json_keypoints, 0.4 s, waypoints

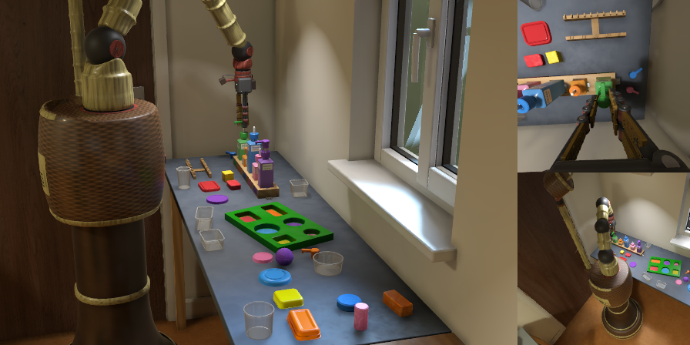R 593 315 963, 1 0 -100, 12 99 0, 23. Camera -247 -2188 1633, 32 89 -32, 94 -34 0
{"arm": {"points": [592.2, 315.1, 1083.2, 590.6, 293.5, 963.2, 595.8, 336.0, 963.2]}}

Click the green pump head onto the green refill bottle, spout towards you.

{"arm": {"points": [592.7, 315.1, 1071.9, 591.7, 297.5, 951.9, 595.9, 332.1, 951.9]}}
